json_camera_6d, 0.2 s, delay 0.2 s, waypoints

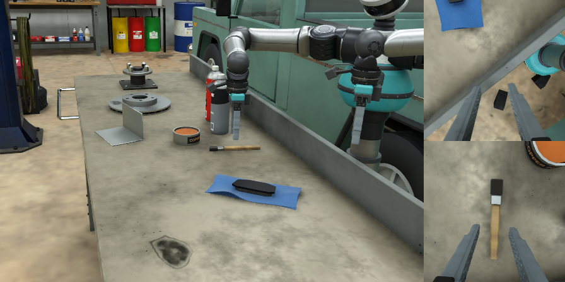R 73 -26 1434, -3 93 36, -8 -36 93, 46. L 364 -13 1129, -4 94 35, 29 -33 90, 42. Camera 542, 3 -93 -36
{"right": {"position": [0.073, -0.026, 1.434], "rotation": [-0.996, 0.004, -0.088, -0.083, -0.358, 0.930], "gripper": 0.046}, "left": {"position": [0.364, -0.013, 1.129], "rotation": [-0.955, -0.135, 0.263, 0.293, -0.326, 0.899], "gripper": 0.042}}

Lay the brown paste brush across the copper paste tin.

{"right": {"position": [0.075, -0.011, 1.439], "rotation": [-0.995, 0.015, -0.101, -0.100, -0.357, 0.929], "gripper": 0.046}, "left": {"position": [0.364, -0.013, 1.129], "rotation": [-0.956, -0.136, 0.261, 0.292, -0.323, 0.900], "gripper": 0.042}}
